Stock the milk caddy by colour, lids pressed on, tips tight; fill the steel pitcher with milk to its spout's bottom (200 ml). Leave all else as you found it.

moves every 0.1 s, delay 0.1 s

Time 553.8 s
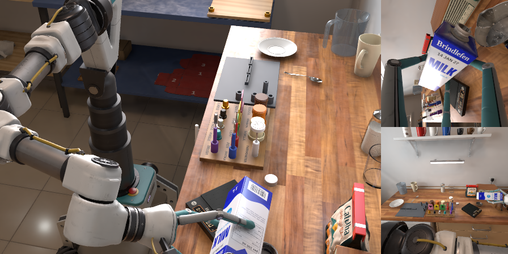C540 R522682384588544520454589507073t500450699i529526698m470528698e395646438

R487513499471485492500
hold
R496501502
hold
hold
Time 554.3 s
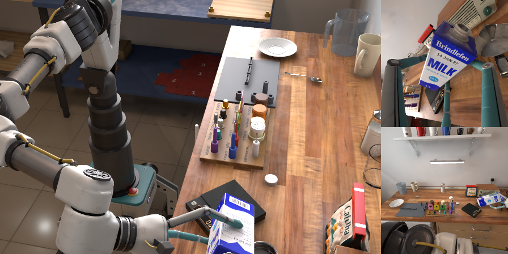C540 R519686384588543520461589478073t500450699i528525698m470528698e394648439

hold
hold
hold
R498495504498499500500
R497492506495497499500
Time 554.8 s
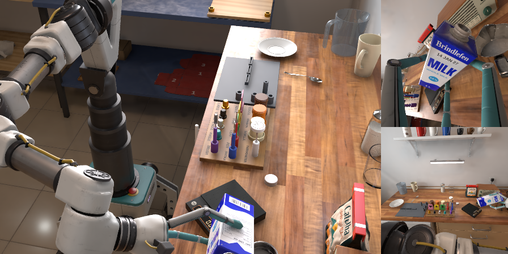C540 R519686384588543520461589478073t500450699i528525698m470528698e394648439

R498488508490494497500
R499485511486492496500
R500483512482491495500
R500482514481490494500
R500482516480489494500
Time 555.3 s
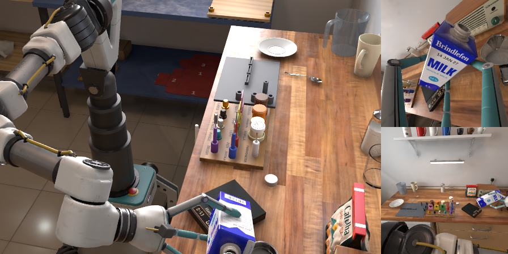C540 R519682387588544521468584457073t500450699i528525698m470528698e391648440

R501482517480488494500
R502483518480488494500
R502484519480488493500
R502485519480488493500
R502486520480487493500
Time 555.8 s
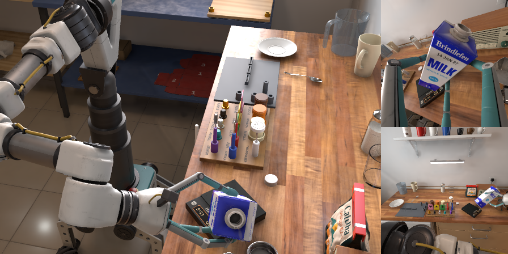C540 R520676393588543522484570431073t500450699i528525698m470528698e389649441

R503487522481487493500
R503489524481486493500e502507500
R504490526481486493500e501505500
R504491527481485493500e502506500
R505493529482485493500
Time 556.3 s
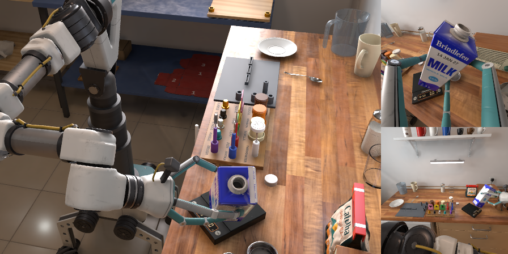C540 R522672402587542527504549413073t500450699i528525698m470528698e388651441

R505495531483484493500
R506496532483484493500t500525497i487483497m514482497
R506496533483484494500
R507497534483484494500
R507498534483483494500
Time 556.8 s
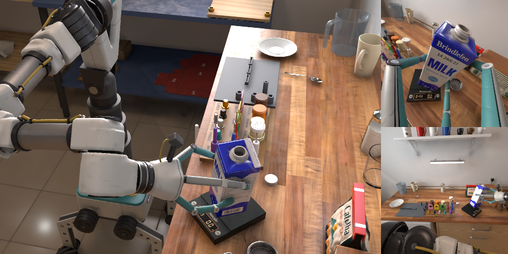C540 R525671415583542535527525407071t500450699i527526698m472527698e388652441

R507502533484484493500i489482496m511483497
R506506531485485494500
R504511525489488495500
R502514518492492497500
R501512510i490481496
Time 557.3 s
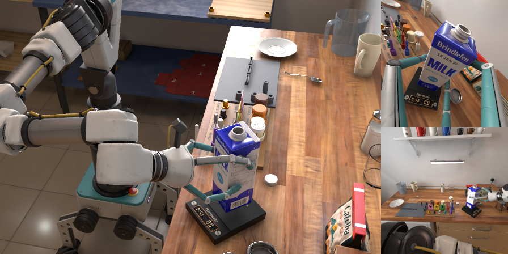C540 R527675426579544543545505411071t500450699i527525698m472527698e390651441

hold
hold
hold
Ri491480496
hold
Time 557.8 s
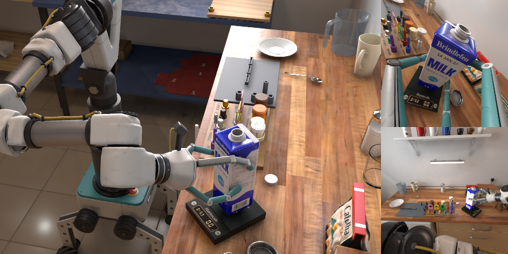C540 R528677427579544543546503411071t500450699i527525698m472527698e390652441

hold
hold
hold
R499498501i491479496
hold
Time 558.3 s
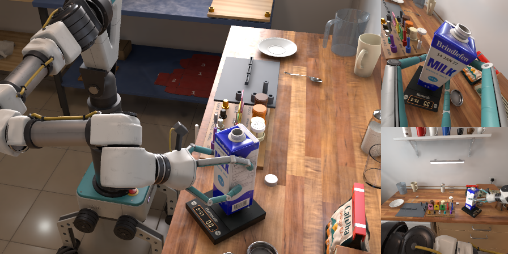C540 R528677427579545543546503411071t500450699i527525698m472526698e390651441

hold
R499497501
hold
hold
hold
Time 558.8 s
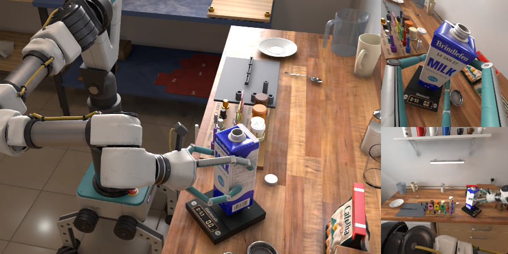C540 R528677427579545543546503411070t500450699i527524698m473526698e390651441

Ri491478496m509483497
R499500502
R499502503500499500500
R499504504
R499505504
